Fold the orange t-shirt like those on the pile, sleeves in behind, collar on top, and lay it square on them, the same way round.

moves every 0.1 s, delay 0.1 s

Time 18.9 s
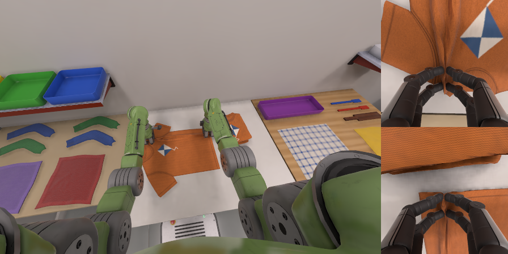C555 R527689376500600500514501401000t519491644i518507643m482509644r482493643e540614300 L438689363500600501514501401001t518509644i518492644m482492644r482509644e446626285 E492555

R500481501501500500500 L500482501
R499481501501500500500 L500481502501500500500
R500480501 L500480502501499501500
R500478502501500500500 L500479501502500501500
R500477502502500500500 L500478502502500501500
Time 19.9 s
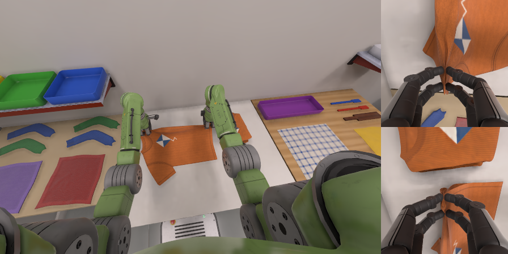C555 R526667379499600507514508401000t519491644i518507643m482509644r482493643e541608299 L438667367499600508514508401001t518509644i518492644m482492644r482509644e446620287 E492555

R499474507503500500500e499489504 L499474507504500500500
R500475506503500500500e500491504 L499475507503500500500e499496504
R499473508504500501500e499490505 L499473508504500501500
R499475508504500501500e499490505 L499474508503500501500e500496505
R499473509504500501500 L499473509504500500500
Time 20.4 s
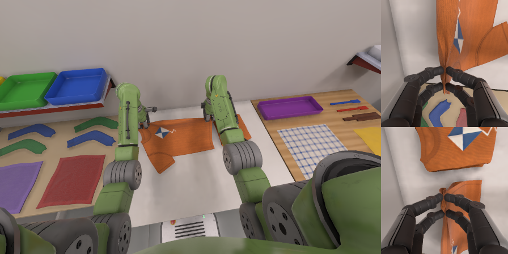C555 R526656384498599513514513402000t519491644i518507643m482509644r482493643e540604300 L437655371497599514514514402001t518509644i518492644m482492644r482509644e446617289 E492555

R499474508503500500500 L499474508503500500500
R499474509503500500500 L499474509503500501500
R498475509504500500500 L498474509504500501500
R499475508504500501500 L498475508504500500500
R499474508504500501500e500496504 L499475508504500500500e499485506
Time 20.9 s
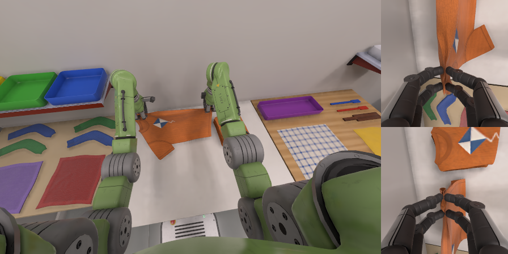C555 R525642389498598520514520403000t519491644i518507643m482509644r482493643e540598302 L436641376496598520514521403001t518509644i518492644m482492644r482508644e445612293 E492555

R499476508504500501500e499491506 L499476508504500501500e500491504
R498476509505500500500 L499476508505500501500
R499478508505500500500r500531480 L499477508505500501500
R499477508505500501500 L499477509505500501500
R499478508504500501500 L499478508504500500500
